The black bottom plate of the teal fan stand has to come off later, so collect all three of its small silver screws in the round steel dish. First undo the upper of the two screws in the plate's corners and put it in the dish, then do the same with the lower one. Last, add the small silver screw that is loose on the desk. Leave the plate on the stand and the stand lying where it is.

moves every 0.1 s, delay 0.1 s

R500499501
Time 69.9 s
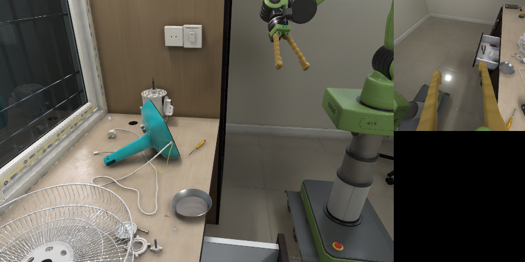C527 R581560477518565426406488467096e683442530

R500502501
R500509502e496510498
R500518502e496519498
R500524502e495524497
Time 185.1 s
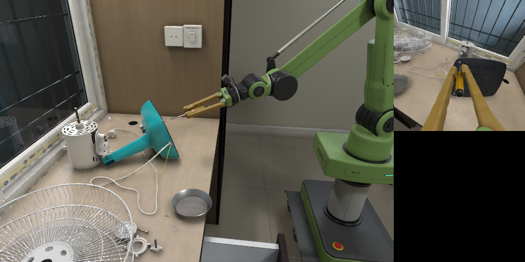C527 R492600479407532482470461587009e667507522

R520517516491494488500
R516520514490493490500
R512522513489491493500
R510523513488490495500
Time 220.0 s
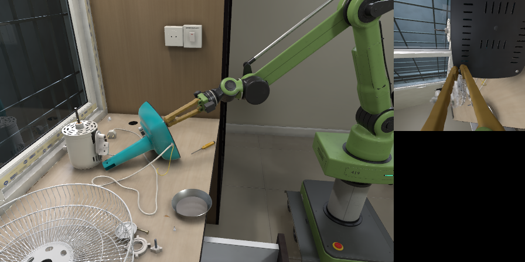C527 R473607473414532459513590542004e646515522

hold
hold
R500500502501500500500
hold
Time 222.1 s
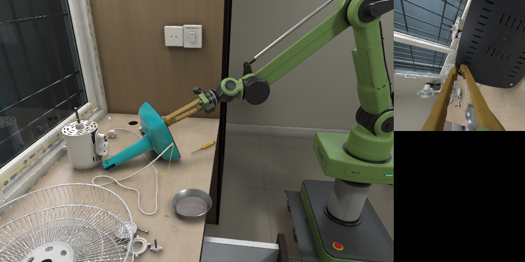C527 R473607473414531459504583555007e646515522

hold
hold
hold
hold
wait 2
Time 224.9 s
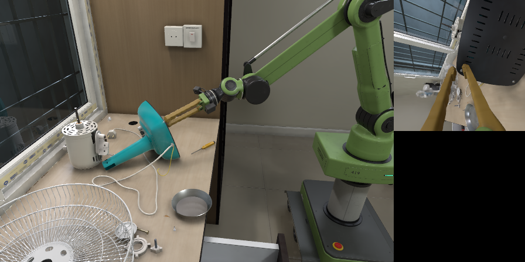C527 R473607473414531459504583555016e646515522

R500503503
R500503502
R500503502
hold
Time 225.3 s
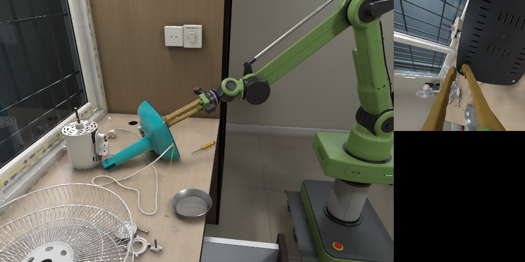C527 R473607473414531459504583555016e646515522

hold
hold
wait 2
R499503502492503496500
R499503503484506492500
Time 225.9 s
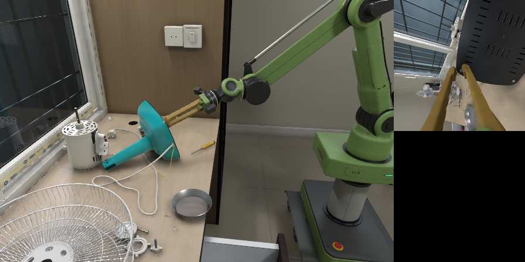C527 R473607473414531459504583555015e646515522

R499503503480507490500
R499503502479507490500
R499503502479507490500
R499502502480507491500
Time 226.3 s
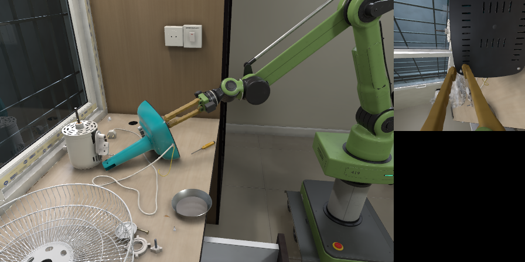C527 R473608474414531459519593531017e646515522

R500500502487505494500
hold
hold
R500500502
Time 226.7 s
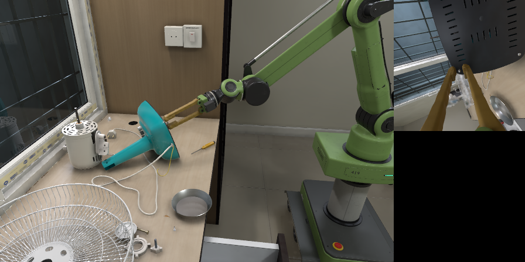C527 R473608474414531460529595512017e645516522

hold
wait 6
R501499502497500498500
R502499501481503490500
R503499500464507481500
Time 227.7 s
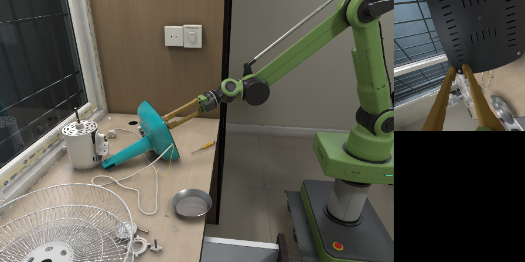C527 R473608474415531459531595508017e645516522

R501500500457511477500
R500499501458514477500
R500499502459515478500
R501499502460515478500
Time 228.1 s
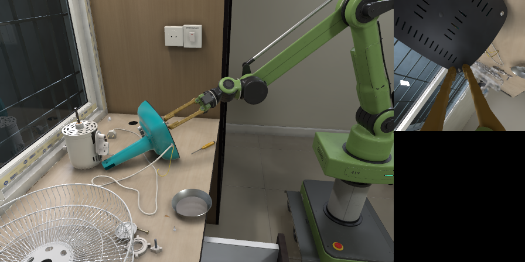C527 R474608473417531454554567448017e645516523

R500500502460515477500
R500499501460515477500
R500499501460515478500
R500500501459515478500
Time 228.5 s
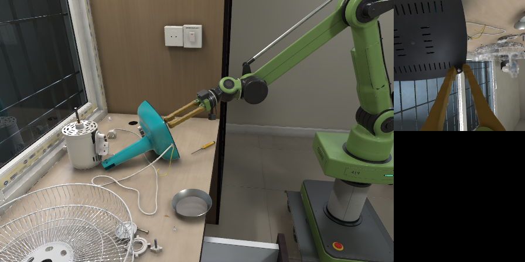C527 R474608473417532454550507414017e645516523

R500500502459515477500
R500500502460515477500
R500499501460515478500
R500500501460515478500
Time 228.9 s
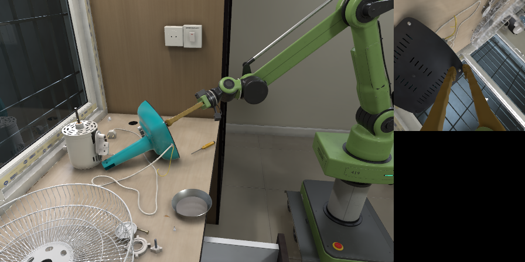C527 R474608473417532454522443421017e645516523

R500499502459515478500
R500499502459515477500
R500500501460515477500
R500500501460515478500
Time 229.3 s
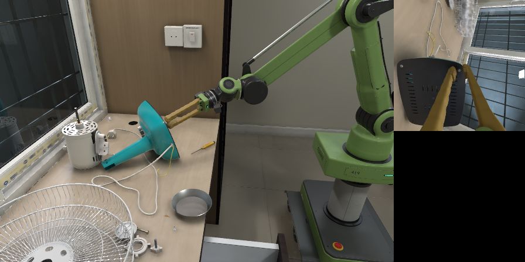C527 R474608473417531454483407467017e645516523

R500499501460515478500
R500499502460515478500
R500499502460515478500
R500500501459515477500
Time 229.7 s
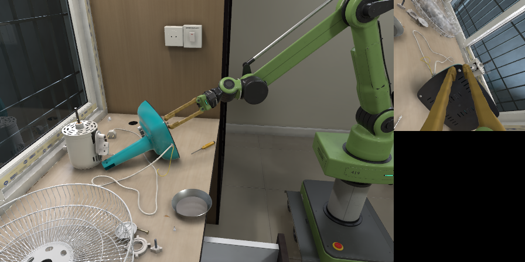C527 R474608473417531454453416528017e645516523

R500500501459515477500
R500499502460515478500
R500499502460515478500
R500499501460515478500
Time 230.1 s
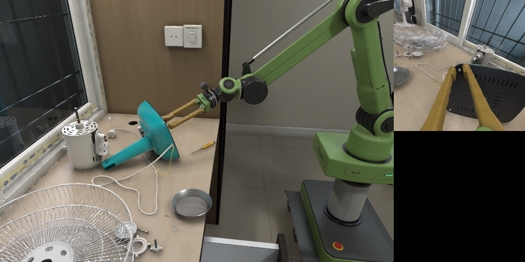C527 R474608473417531454445466576017e645516523

R500500501459515477500
R500500501460515477500
R500500502460515478500
R500499501467512482500
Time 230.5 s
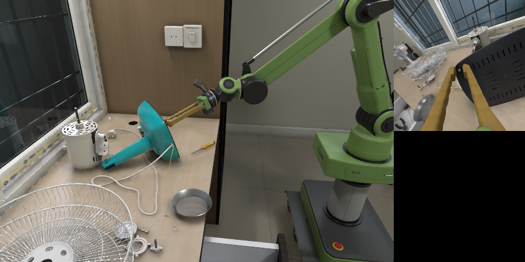C527 R474608473417532454464532588017e645516523

R500499502482507490500
hold
hold
R500500501
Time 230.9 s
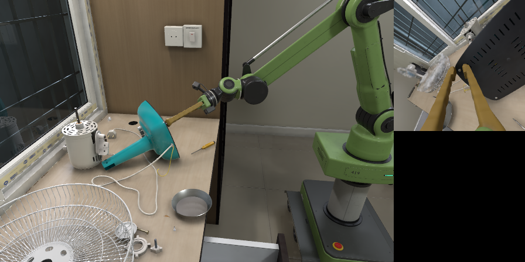C527 R474608473417531455477555580017e645516523

hold
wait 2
R500500502503500502500
R500500502506501503500
R501500501505501502500
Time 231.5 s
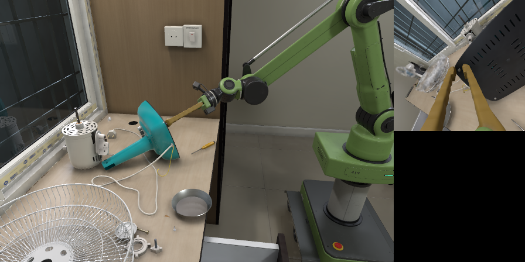C527 R474608474416531456476552582017e645516523

hold
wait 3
R499500501
hold
R499500501
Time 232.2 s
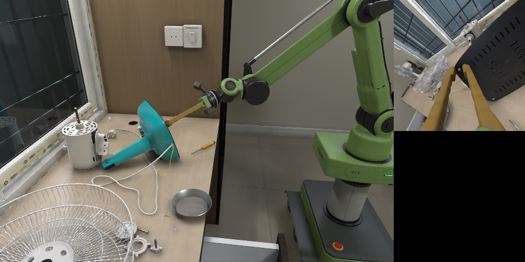C527 R474608473415532457476549584017e645516522

hold
R499500501
hold
R499500501
R500499501
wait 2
R500500502
